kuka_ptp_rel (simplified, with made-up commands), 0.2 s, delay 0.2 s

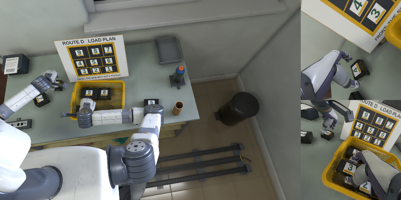R joints 38 18 -83 112 1 -84 102, 417 67 62, 5 32 -95, 99 -14 0, 43, tips 15 17 124, 24 75 125, 7 75 125, -10 43 56, -22 42 51. L joints 50 40 -72 90 21 -65 45, 619 246 58, 4 32 -95, -99 14 0, 77, tips 15 -1 124, 24 -93 126, 7 -93 125, -10 -40 66, -21 -39 59. Torso joints 817. Base. Camera 46 -255 1052, 35 -6 -93, -15 -99 1

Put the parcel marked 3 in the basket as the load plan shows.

R: PTP_REL {A1 -0.15, A2 0.16, A3 -1.34, A4 -1.95, A5 -0.79, A6 2.09, A7 1.34}
R: GRIP(28.6)
R: SET_thumb({thumb_x 1.0, thumb_y -0.1, thumb_z 0.9})
L: PTP_REL {A1 -0.61, A2 -0.57, A3 -0.22, A4 -1.14, A5 -0.77, A6 0.90, A7 0.41}
L: GRIP(74.9)
L: SET_thumb({thumb_x 0.0, thumb_y 10.3, thumb_z -1.0})
L: SET_index({index_x 0.0, index_y -2.7, index_z -1.0})
L: SET_middle({middle_x 0.0, middle_y -2.3, middle_z 0.0})
L: SET_ring({ring_x 0.0, ring_y 0.0, ring_z 3.0})
L: SET_little({little_x 0.0, little_y 0.0, little_z 2.0})
SET_torso({t1 1.2})
